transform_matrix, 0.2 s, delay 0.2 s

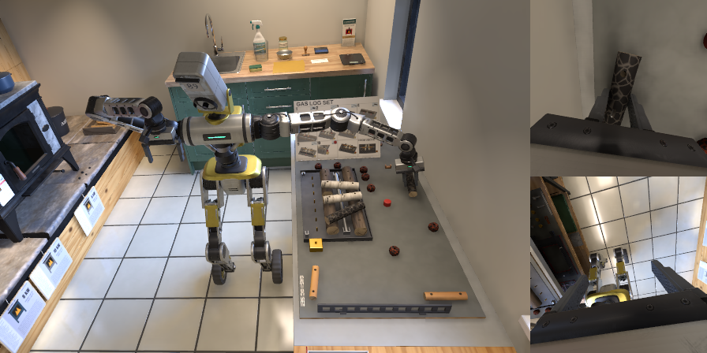R 304 -157 340, 0 0 -100, 0 -100 0, 110. L 142 819 43, 3 20 -98, -16 -97 -21, 33. Base. Camera 1377 326 1037, -80 -9 -60, -4 100 -9
right matrix: 1.000 0.000 0.000 0.304 0.000 -1.000 0.000 -0.157 0.000 0.000 -1.000 0.340; gripper: 0.110
left matrix: 0.987 -0.155 0.034 0.142 -0.159 -0.966 0.203 0.819 0.001 -0.206 -0.979 0.043; gripper: 0.033
base: 0.000 0.000 0.000

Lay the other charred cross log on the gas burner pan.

right matrix: 1.000 0.000 0.000 0.303 0.000 -1.000 0.000 -0.157 0.000 0.000 -1.000 0.340
left matrix: 0.999 0.041 0.002 0.134 0.039 -0.981 0.191 0.772 0.010 -0.191 -0.982 0.114; gripper: 0.000
